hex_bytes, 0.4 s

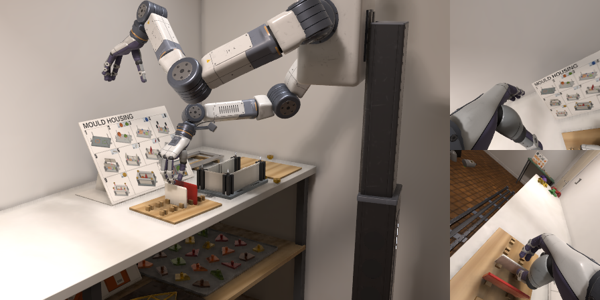R -160 565 1839, 0 100 0, -64 0 -77, 23, tips 14 28 124, 24 65 125, 6 66 125, -10 40 66, -21 40 60. L -307 239 1855, 0 100 0, 91 0 -40, 96, tips 15 12 123, 21 -106 124, 4 -106 125, -13 -107 122, -28 -104 102. Base. Camera 666, 0 25 97, 100 0 0

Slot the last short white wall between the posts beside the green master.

7FD7FA92E800800800D8D80C8368008007CC8008007CC800800800800800800800800800800800800800000800800800800800800800800800800800800800800800800800800
